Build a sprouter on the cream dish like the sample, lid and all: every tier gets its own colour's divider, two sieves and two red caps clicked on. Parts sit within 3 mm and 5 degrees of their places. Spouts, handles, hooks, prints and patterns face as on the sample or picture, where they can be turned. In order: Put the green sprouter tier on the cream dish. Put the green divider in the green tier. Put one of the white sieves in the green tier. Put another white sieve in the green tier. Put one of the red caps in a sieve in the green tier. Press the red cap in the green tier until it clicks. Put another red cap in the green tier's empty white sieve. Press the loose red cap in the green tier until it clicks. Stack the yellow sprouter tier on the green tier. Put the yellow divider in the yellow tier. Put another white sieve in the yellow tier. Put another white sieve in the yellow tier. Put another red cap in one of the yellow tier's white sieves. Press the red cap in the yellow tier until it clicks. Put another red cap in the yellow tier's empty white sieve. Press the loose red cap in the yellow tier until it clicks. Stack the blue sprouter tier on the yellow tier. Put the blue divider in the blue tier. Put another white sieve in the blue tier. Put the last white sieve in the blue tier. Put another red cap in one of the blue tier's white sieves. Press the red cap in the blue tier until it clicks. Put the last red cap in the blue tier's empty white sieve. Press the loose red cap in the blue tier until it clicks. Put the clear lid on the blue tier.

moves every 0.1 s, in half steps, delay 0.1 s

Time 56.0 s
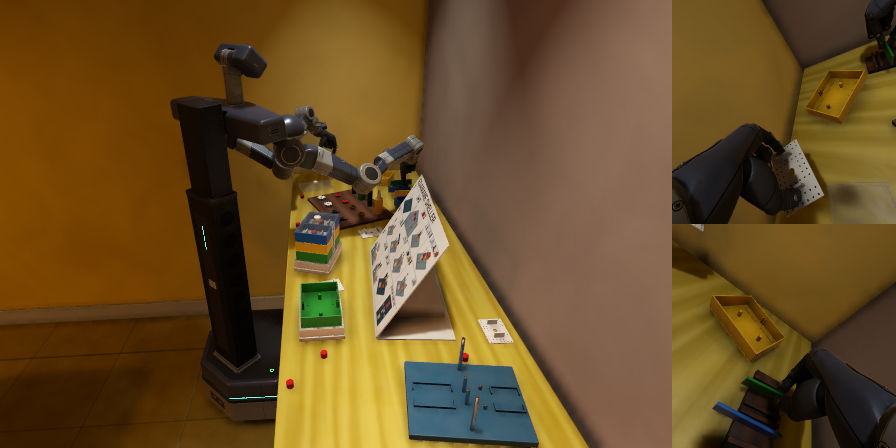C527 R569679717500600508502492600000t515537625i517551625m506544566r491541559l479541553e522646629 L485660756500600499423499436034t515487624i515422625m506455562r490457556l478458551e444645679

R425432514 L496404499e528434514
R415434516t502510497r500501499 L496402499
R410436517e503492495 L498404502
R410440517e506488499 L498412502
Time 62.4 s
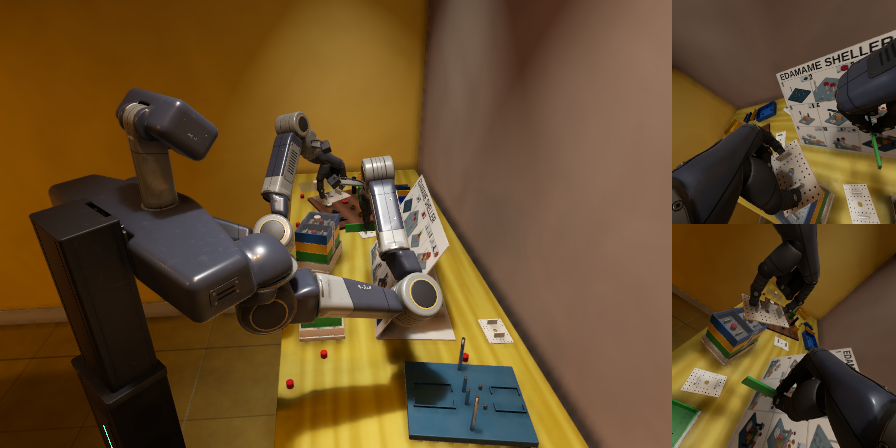C527 R518635518500600508501492600000t515537625i517551625m506545564r490542558l478541552e533633431 L494623545500600500423499436033t514487625i515422625m506455562r490457556l478458551e459622478

B487469500
B490476500
B494484500
B497492500
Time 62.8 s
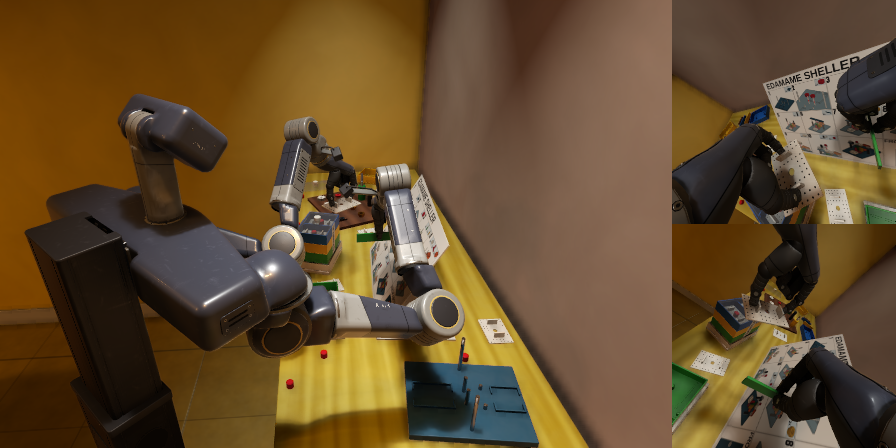C527 R524635505500600508501492600000t515537625i517551625m506545564r490542558l478541552e541632416 L500622532500600500423499436033t514487625i515422625m506455562r490457556l478458551e467622462

Lt501487498
hold
hold
hold
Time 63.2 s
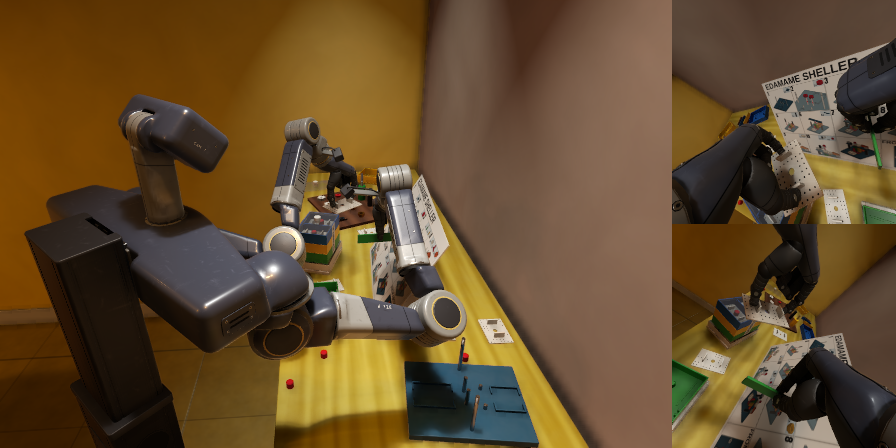C527 R524635506500600508501492600000t515537625i517551625m506545564r490542558l478541552e541632415 L500623532500600499423499436033t514487624i515421625m506455562r490457556l478458551e467622462

hold
hold
hold
hold
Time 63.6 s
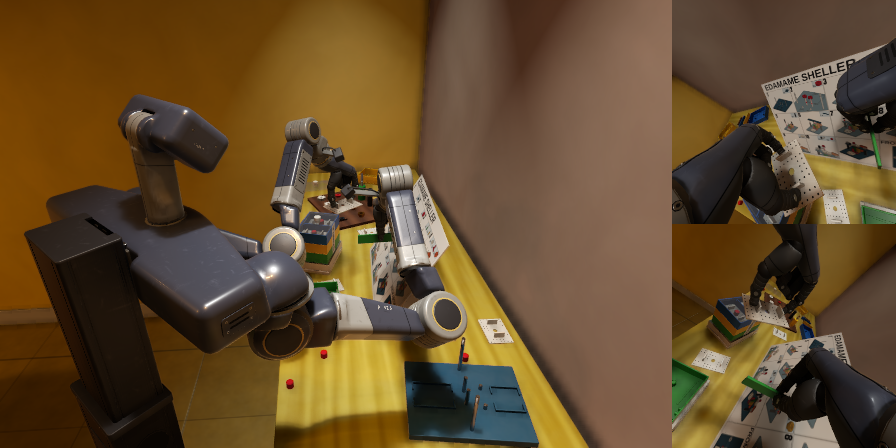C527 R525635505500600508501492600000t515537625i517551625m506545564r490542558l478541552e541633415 L501623531500600500423499436033t514487624i515421625m506455562r490457556l478458551e467622462

hold
hold
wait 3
R497498497
hold
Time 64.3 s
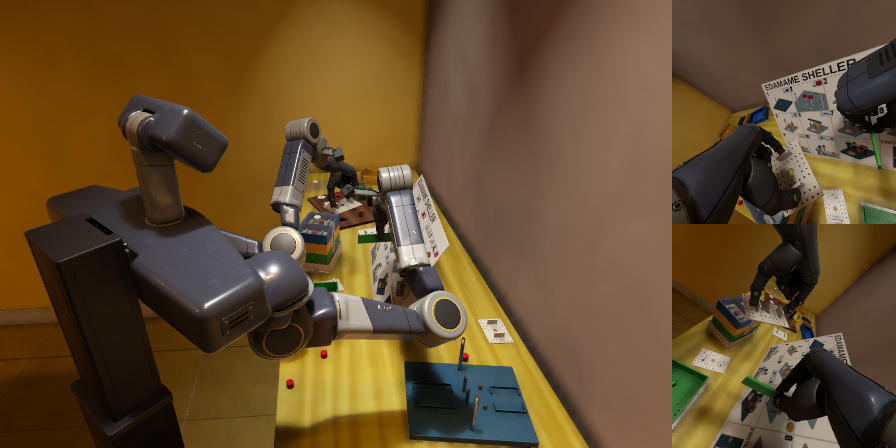C527 R525635505500600508501492600000t515537625i517551625m506545564r490542558l478541552e541633415 L501623532500600499423499436033t514487624i515421625m506455562r490457556l478458551e467622462

hold
hold
L491496514
L484492535
L476490562
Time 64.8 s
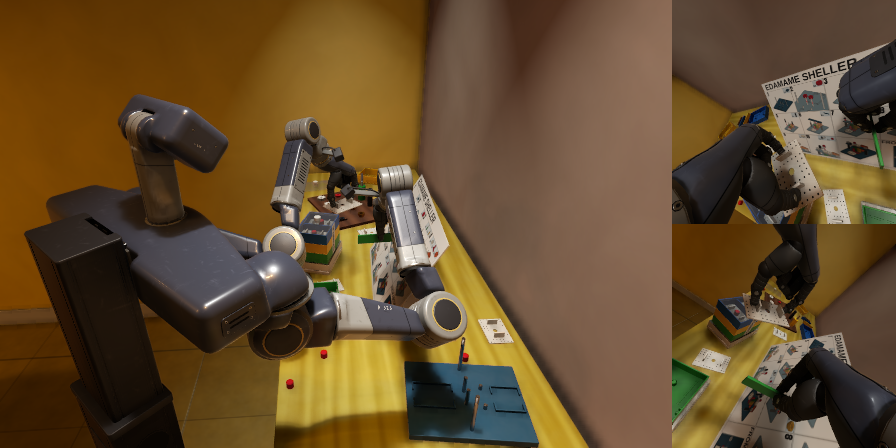C527 R525635504500600508501492600000t515537625i517551626m506545564r490542558l478541552e541633415 L500622534500600500423499436033t514487624i515421625m506455562r490457556l478458551e467620465

R494502499 L470488582
R482508496 L466484591
R467516491 L466484593e489464577
R445526482498498500500 L466484591
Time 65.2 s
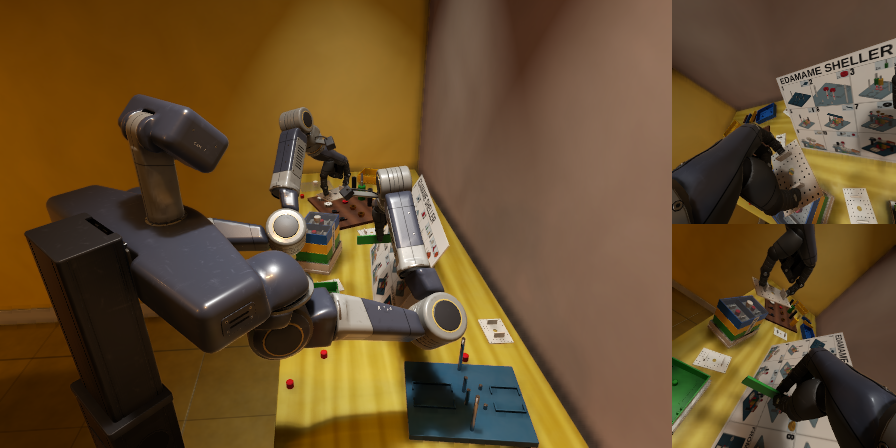C527 R522637504500600508501492600000t515537625i517551626m506545564r490542558l478541552e541634414 L494619552499600499423499436033t514487624i515421625m506455562r490457556l478458551e466614481

R425538476 L466484589
R418544474498496500500 L468486583
R418546474496496501500 L472486574
R418550474e489530504 L480490555
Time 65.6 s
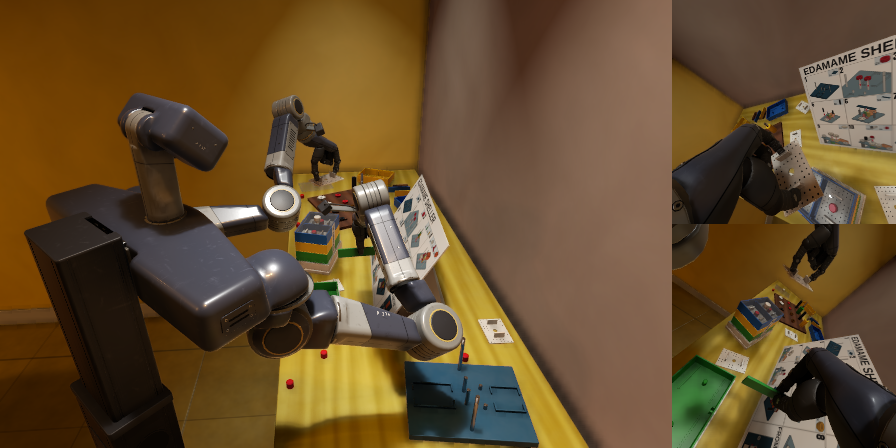C527 R507645499500600507499493600000t515537625i517551626m506545564r490542558l478541552e538641414 L487616571499600499423499436033t514487624i515421625m506455562r490457556l478458551e460608497

R422554473498498500500e490530500 L487494534t502488499
R430560475498496500500 L493496513
R437564478
R456562484498498502500
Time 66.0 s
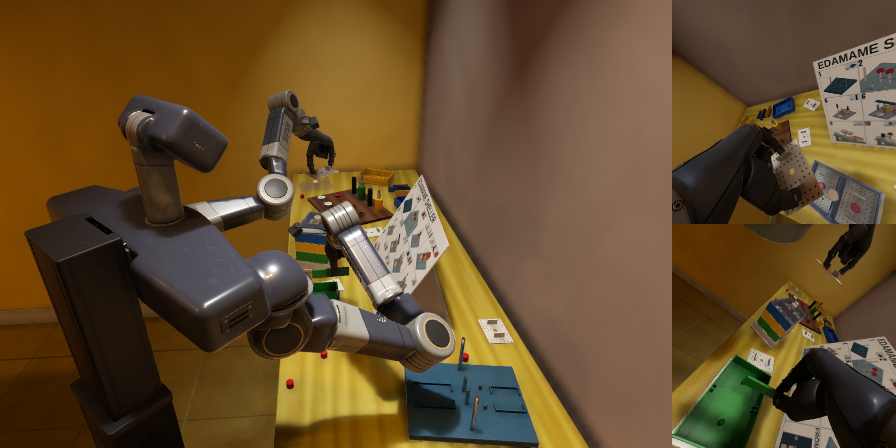C527 R491658493500600505497495600000t515537625i517551626m506545564r490542558l478541552e535650413 L484615578500600499423499436033t515487624i515422625m506455562r490457556l478458551e458606501

R473556490
R489540496
R497524497
R498512500
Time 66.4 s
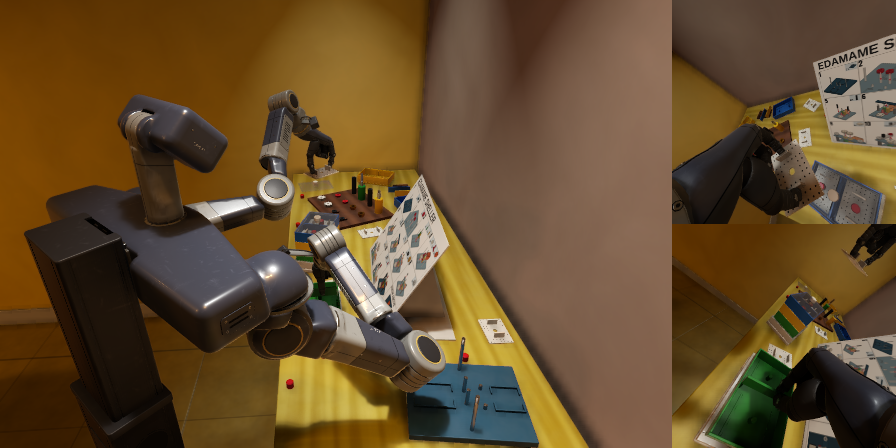C527 R486669491499600504497496600000t515537625i517551626m506545564r490542558l478541552e532656410 L484615578500600499423499436033t516487624i515422625m506455562r490457556l478458551e458607501

hold
hold
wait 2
R500498498
L499498496t500487499
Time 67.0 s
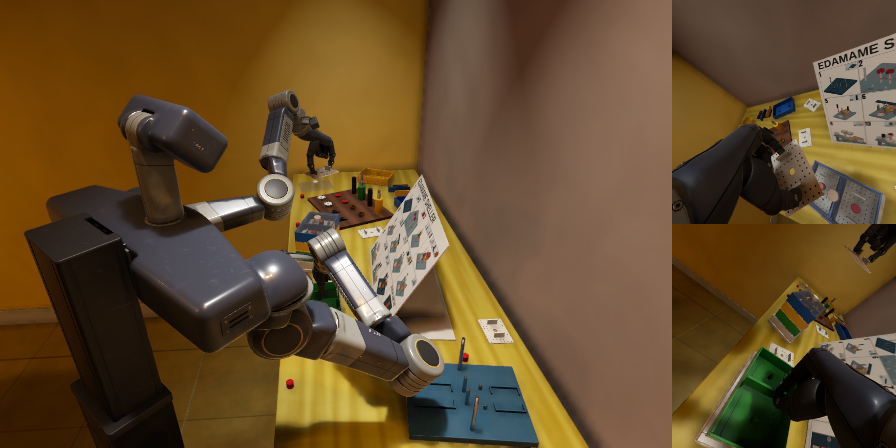C527 R486670492499600504496496600000t515537625i517552626m506545564r490542558l478541552e532656410 L484615578500600499423499436033t516487624i515422625m506455562r490457556l478458551e458607501

R500498498
hold
hold
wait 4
R498500500500502498500
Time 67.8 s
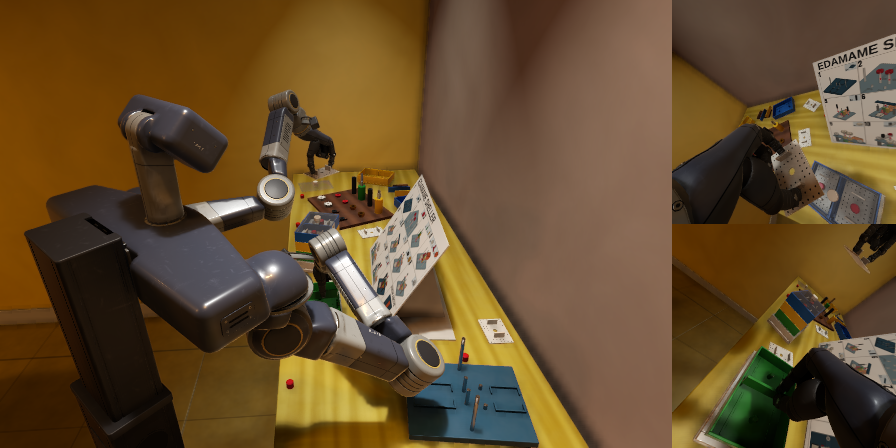C527 R486670491499600504497496600000t515537625i517552626m506545564r490542558l478541552e532656410 L485615577500600499423499436033t515487624i515421625m506455562r490457556l478458551e458607500

R500502502502504498500
R500502502502504500500e500498498
R498502502502506500500
hold
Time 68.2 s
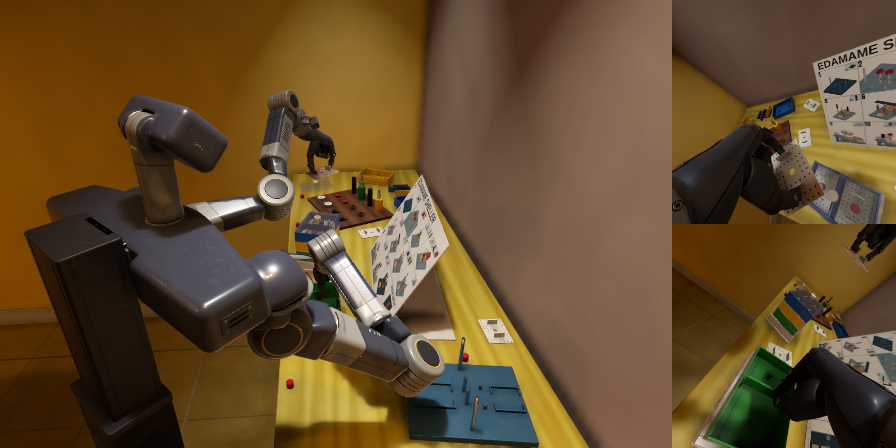C527 R487670492500600505500495600000t515537625i517552626m506545564r490542558l478541552e532656410 L485615577500600499423499436033t515487624i515421625m506455562r490457556l478458551e458607500

R498502502502504498500
R500506502
R499510504
R501514506
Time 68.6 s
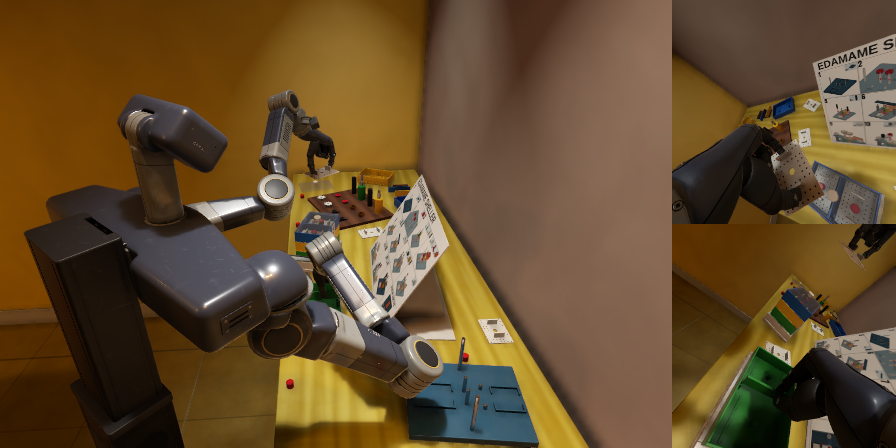C527 R487672493501600506502494600000t515538625i517552626m506545564r490542558l478541552e531657410 L485615577500600499423499436033t515487624i515421625m506455562r490457556l478458551e458607500

R499518506 Lt499488498
R499514504
R498508502
hold
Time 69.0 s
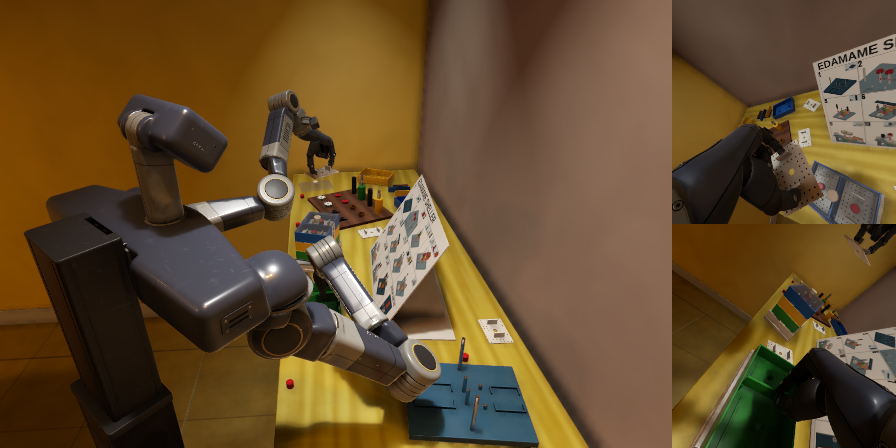C527 R487675494501600506502494600000t515537625i517552626m506545564r490542558l478541552e530659409 L485615577500600499423499436033t514487624i515422625m506455562r490457556l478458551e458607500

hold
hold
hold
hold
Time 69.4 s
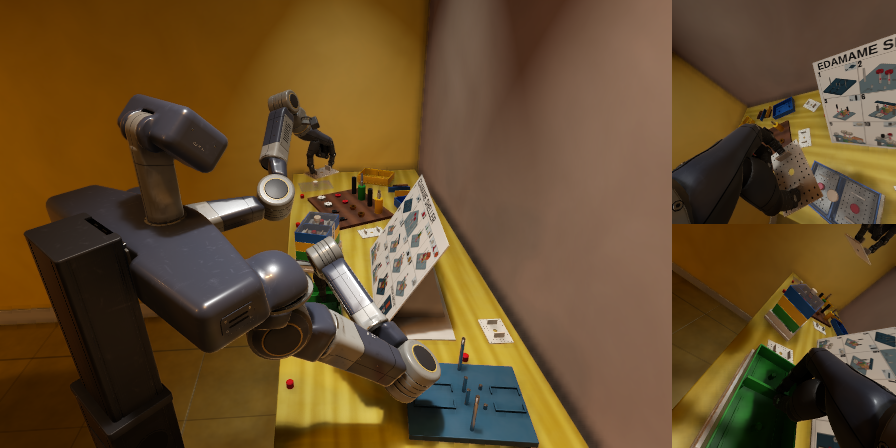C527 R487675494501600506502494600000t515537625i517552626m506545564r490542558l478541552e530659409 L485615577500600499423499436033t514487624i515422625m506455562r490457556l478458551e458607500

Lt502487499
hold
hold
R498508498
R498516498
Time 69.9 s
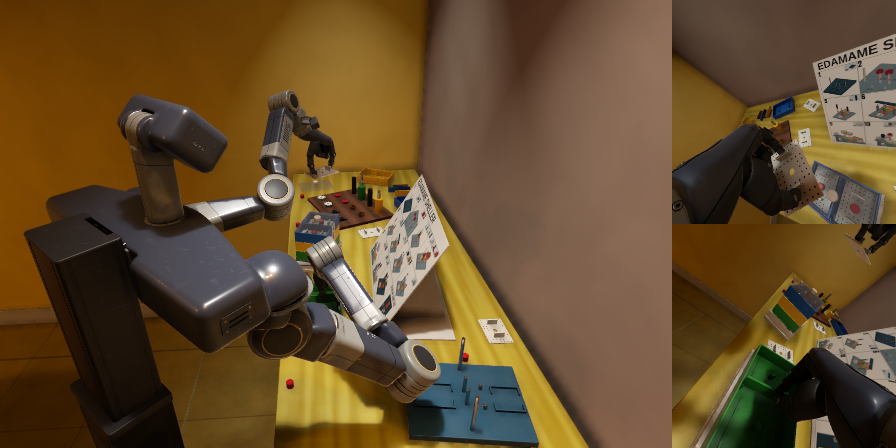C527 R487675494501600506502494600000t515537625i517552626m506545564r490542558l478541552e530659409 L485615577500600499423499436033t515487624i515421625m506455562r490457556l478458551e458607500

R498518500
R498518500t502508498i500497499
R498512500t501503499i500499500
R498506500t500499500i500501500
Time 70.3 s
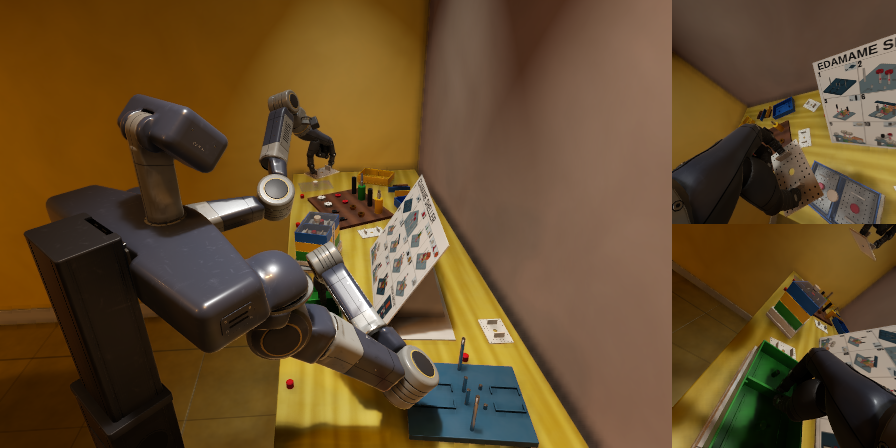C527 R487679494501600506502494600000t515537625i517552626m506545564r490542558l478541552e529661407 L485615577500600499423499436033t515487624i515421625m506455562r490457556l478458551e458607500

Rt500498500i500503501
Rt500497500i500504501
Rt500496499i499504500
Rt500494500i499509500m500499504r500498503l500499502
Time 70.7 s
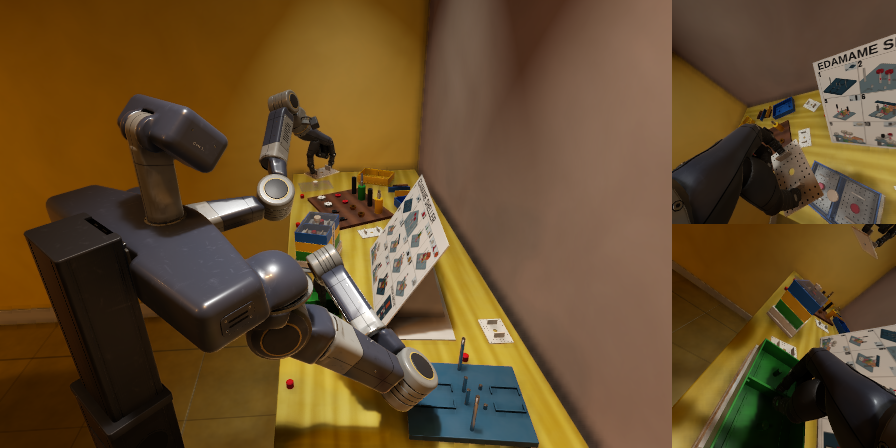C527 R487680494501600506502494600000t515535625i517555627m506545564r490542558l478541552e529662407 L485615577500600499423499436033t515487624i515421625m506455562r490457556l478458551e458607500

Rt500497499i498510500m500500506r500497504l501497503
Rt500500499i499508500m500500506r500499506l501498504
Rt500502500i500501499m500501504l501498503
Rm500500502r500501503l500500502
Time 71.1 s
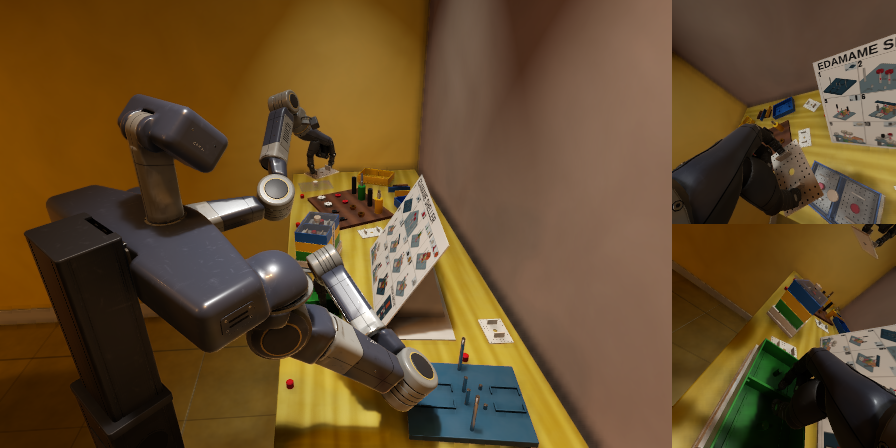C527 R487680494501600506502494600007t515531624i515563627m506544570r490540562l479539556e529662407 L485615577500600499423499436033t515487624i515421625m506455562r490457556l478458551e458607500

R498492498m500500502r500500502l500500502
R498480498r500500502
R500468500m500500502l500500502
R502460500e516472520
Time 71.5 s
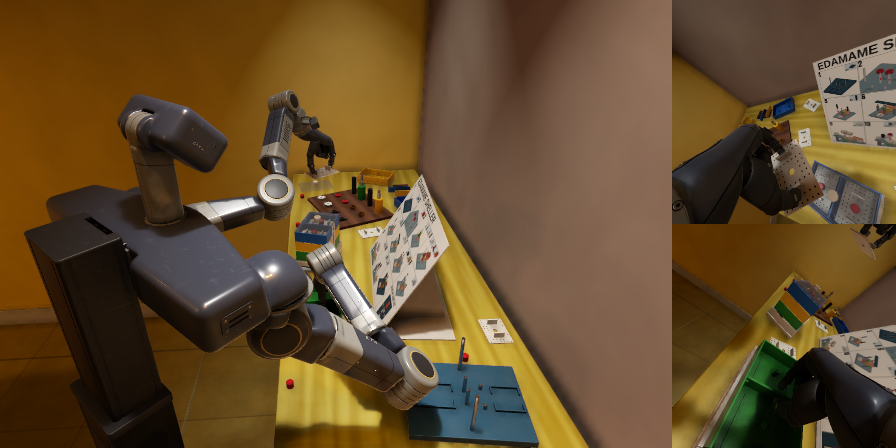C527 R487677494501600506502494600005t515532625i516561626m506544572r490540565l479539558e530660408 L485615577500600499423499436033t515487624i515421625m506455562r490457556l478458551e458607500

R516460503500496500500m500499501
R535468508500490500500m500499501
R545482510500488500500 L499504487500502500500
R543492509500490500500 L498512471500506500500
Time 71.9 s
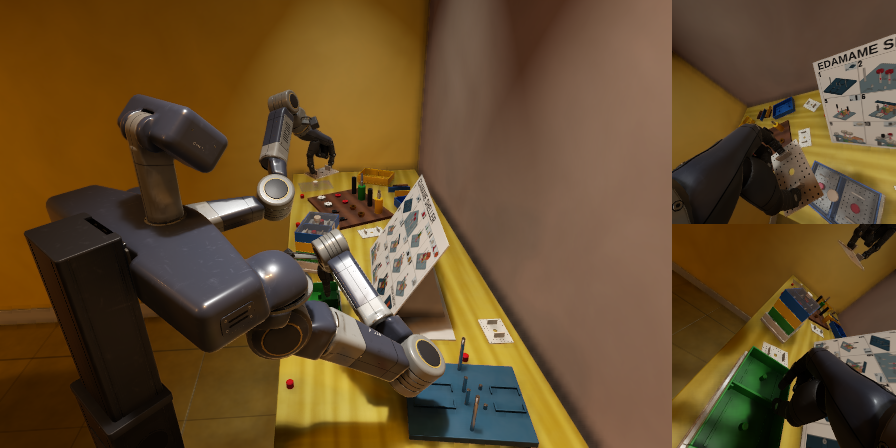C527 R492670495500600506497494600005t515532625i516561626m506544574r490540566l478539559e533655408 L484615577500600499423499436033t515487624i515421625m506455562r490457556l478458551e458607500

R549498511500488500500 L497526448500512500500e520520463
R568500515500482500500 L495540427500518500500
R578502517500480500500 L496548413500520500500
R576502517500482500500 L496550407500522502500
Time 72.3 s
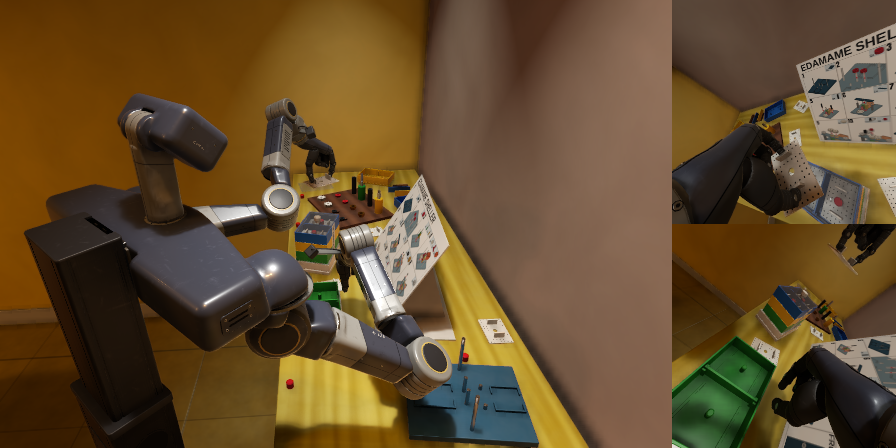C527 R505670499500600505486495599005t515532625i516561626m506543574r490540566l478539559e535653404 L484622565500600500417500444033t515487624i515421625m506455562r490457556l478458551e464615488

R563502514502486500500 L496550407500522502500
R541502511502490500500 L495550409498522500500e511540431
R522500505500494498500e505492503 L493548408498522500500e508516416
R506498501e504490501 L493548408500522502500e505494403
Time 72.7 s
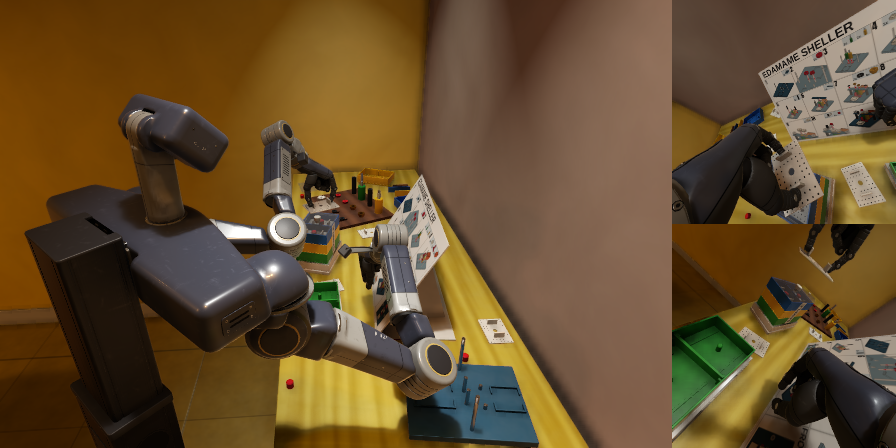C527 R517670502498600506476494597005t515532625i516561626m506543574r490540566l478539559e536651404 L484634545500600500409500459033t515487624i515421625m506455562r490457556l478458551e466623471

L495550409500522502500e499484400
R496500499500500500500 L495552409498522502500e492498412
L495552411498522500500e486502415
L494556413500522500500e479512418
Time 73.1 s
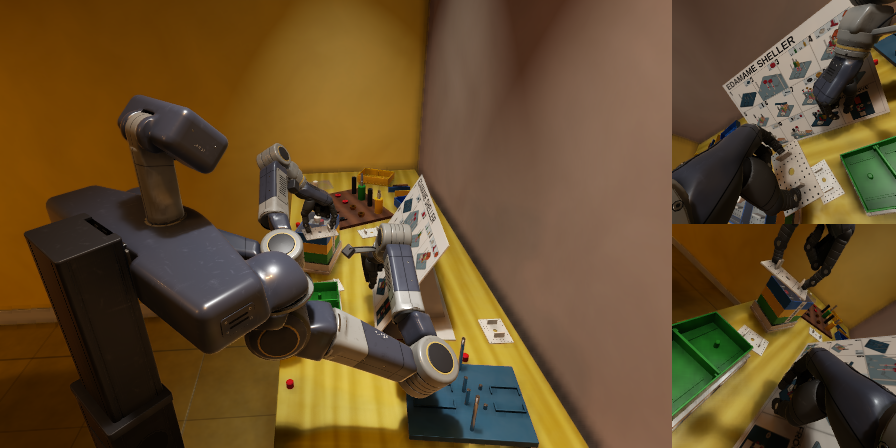C527 R518670502499600506475494597005t515532625i516561626m506543574r490540566l478539559e536651404 L484645524499600499403499475033t515487624i515421625m506455562r490457556l478458551e465622450

L495560417500520502500e473532425
L494566423500518502500e469544434
L495568438500516500500e469542446
L497566458498510500500e474540462
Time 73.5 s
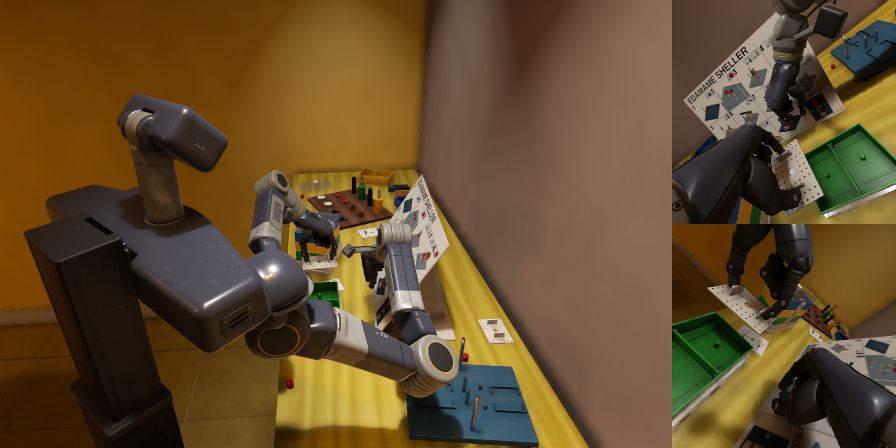C527 R518670502499600506475494597005t515532625i516561626m506543574r490540566l478539559e536651404 L484660507499600500401499489033t515487624i515421625m506455562r490457556l478458551e459631434

L496554479498506500500e483530484
L497538493e491520492
L498520500
hold
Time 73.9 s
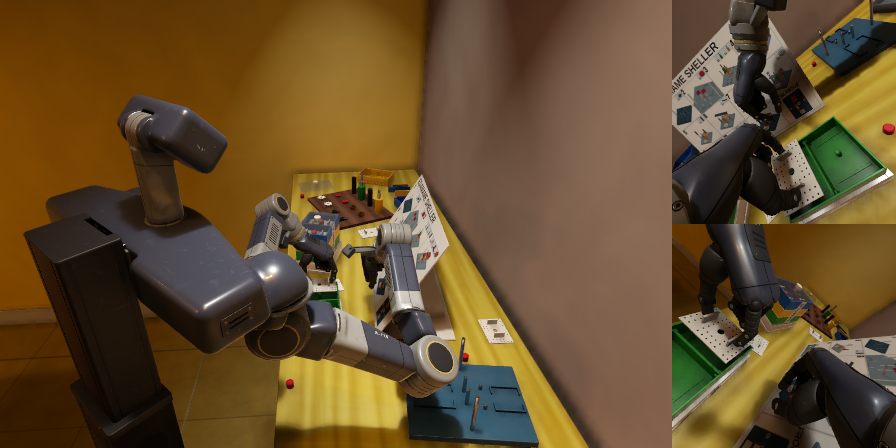C527 R518670502499600506475494597005t515532625i516561626m506543574r490540566l478539559e536651404 L484670502499600499400499493033t515487624i515421625m506455562r490457556l478458551e456635431

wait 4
R496500501 L498500502
hold
hold
L496498501
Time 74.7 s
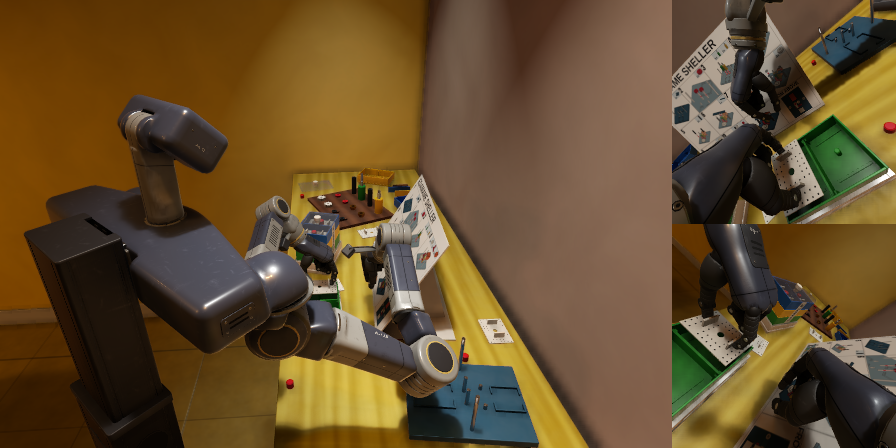C527 R518670502499600506475494597005t515532625i516561626m506543574r490540566l478539559e536651404 L484671503499600499400499493033t515487624i515421625m506455562r490457556l478458551e456635431

hold
R496498499
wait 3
L498506500
L498516502500498500500
L496522501
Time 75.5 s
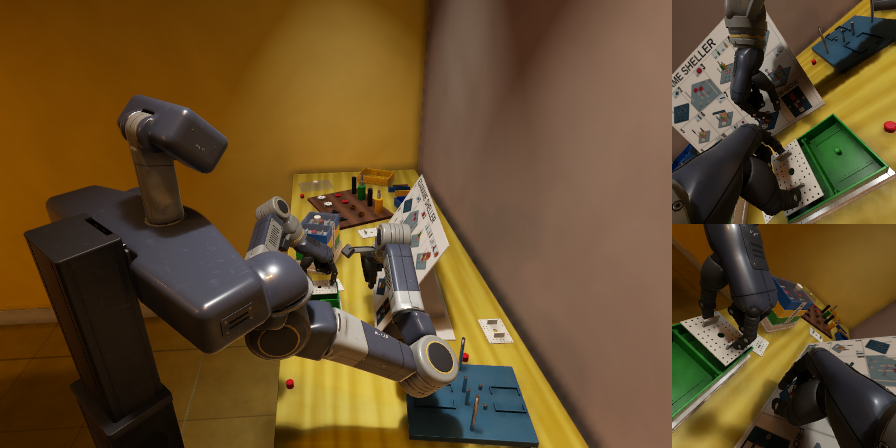C527 R518670502499600506475494597005t515532625i516561626m506543574r490540566l478539559e536651404 L484672503499600499400499493033t515487624i515421625m506455562r490457556l478458551e456636431

L496526499
L498526500
L498524500
L496520499
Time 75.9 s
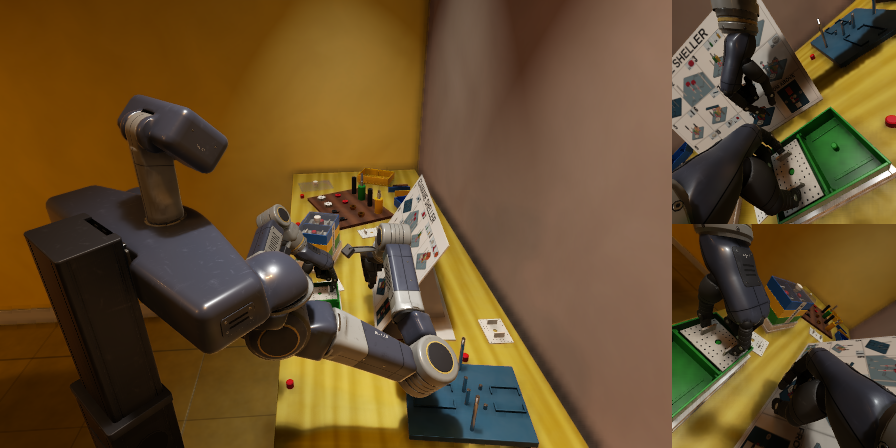C527 R518670502499600506475494597005t515532625i516561626m506543574r490540566l478539559e536651404 L483678503498600499400498492033t515487624i515421625m506455562r490457556l478458551e454640431

L498514500
Le502496500
hold
hold
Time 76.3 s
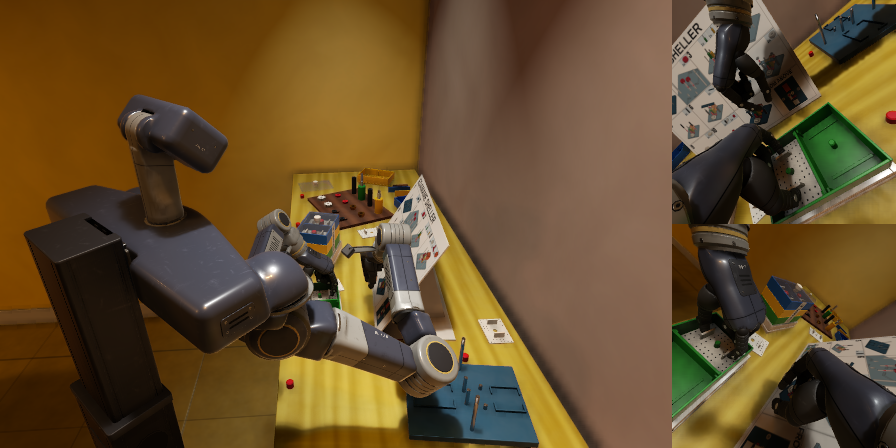C527 R518670502499600506475494597005t515532625i516561626m506543574r490540566l478539559e536651404 L484680503499600499400499493033t515487624i515421625m506455562r490457556l478458551e454640430

L496500499t500491499i501509499
L496502499t500497500i500503500
Lt500501500i500499500
Lt500502500i500498500
Lt500503500i500497500
Lt500503500i500497500
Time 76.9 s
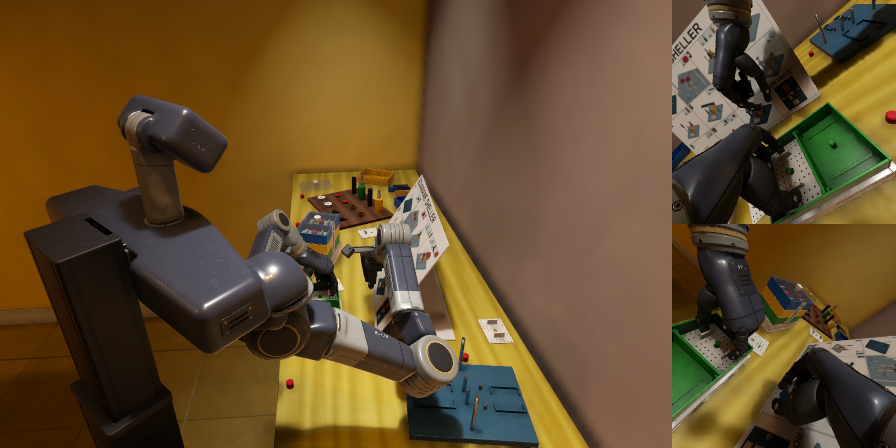C527 R518670502499600506475494597005t515532625i516561626m506543574r490540566l478539559e536651404 L483680503499600499400499492038t514489624i515419625m506455562r490457556l478458551e454640430

Li500497500m500500501
Lr500501501l500500501
R498496500t500497500i499504500 L498496500
R498480500t500488500i499512500 L498484500i500498500r500500501
R496456499t500480500i499520500 L496468501i500498500
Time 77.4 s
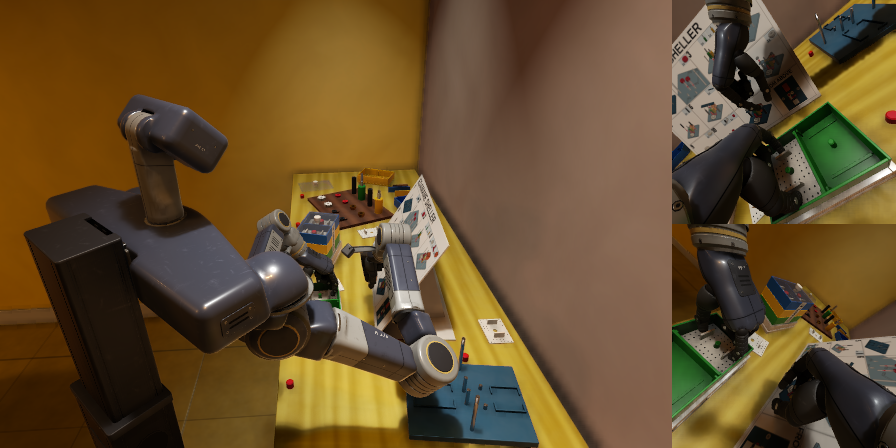C527 R518669502499600506475494597010t515529625i515565626m506544574r490540566l478539559e537650404 L484679503498600499400498492040t515491624i515417625m506455563r490458557l478458551e454639430

R496428499t500476500i500524500 L493458505500498498500m500501501r500500501l500501501
R498406500 L486452509500496498500m500501505r500502504
R502396498e522432523 L461450528500488500500t500499500m500502507r500501504l501502503e523474525
R511394496e520428519 L436450548500478500500i500501500m500501507r500500504l501501503e530470543
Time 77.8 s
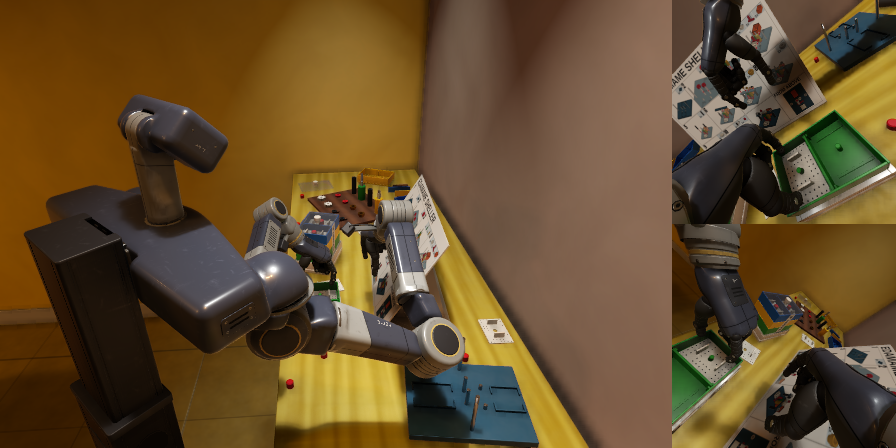C527 R518653502499600506475494597044t515507625i515587626m506544574r490540566l478539559e539643408 L481670505499600500401499490040t515491624i515416625m506456566r490459559l478459552e456637432

R522398493498502498500e515432516 L429456554498476500500m500500506r500500504l501501506e531478554
R535404489499504496500e512436511 L429464552500476500500r500500503e529464553
R550414484499504494500e508444500 L437472546500478500500l500501504e527450547
R562426479499504494500e508450493 L446476543500480500500m500500501r500500502e523444546
